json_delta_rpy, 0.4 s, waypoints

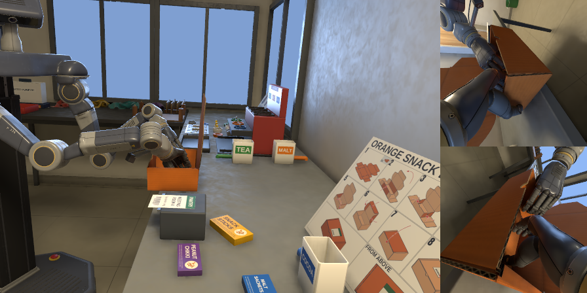R 607 170 797, 43 27 -86, -46 89 5, 62, tips 11 11 124, 20 86 125, 4 88 125, -13 89 122, -27 91 109. L 529 296 820, 58 29 -76, -45 90 0, 41, tips 15 -19 124, 21 -79 125, 3 -71 126, -12 -71 122, -28 -90 109. Base. Camera 1125 -782 1204, -35 90 -25, 92 38 6

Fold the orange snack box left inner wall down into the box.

{"right": {"position": {"x": 0.7, "y": -1.9, "z": -8.1}, "rotation": {"roll": -0.4, "pitch": 0.6, "yaw": 0.0}, "grip": 0.70, "thumb": {"thumb_x": 4.0, "thumb_y": -4.3, "thumb_z": -0.1}, "index": {"index_x": 1.2, "index_y": 1.0, "index_z": 0.2}, "middle": {"middle_x": 0.0, "middle_y": -0.4, "middle_z": 0.0}, "ring": {"ring_x": 0.0, "ring_y": -0.2, "ring_z": 0.0}, "little": {"little_x": -0.1, "little_y": 0.1, "little_z": 0.2}}, "left": {"position": {"x": -0.8, "y": 3.6, "z": -6.2}, "rotation": {"roll": 0.0, "pitch": 0.3, "yaw": 0.1}, "grip": 0.37, "thumb": {"thumb_x": 0.0, "thumb_y": -4.0, "thumb_z": 0.0}, "index": {"index_x": 0.5, "index_y": 2.0, "index_z": 0.0}, "middle": {"middle_x": 0.3, "middle_y": 3.0, "middle_z": -0.4}, "ring": {"ring_x": -0.5, "ring_y": 2.1, "ring_z": 0.0}, "little": {"little_x": 0.1, "little_y": -0.2, "little_z": 0.1}}, "base": {"forward": 0.1, "left": -0.1, "turn_left": 0.0}}
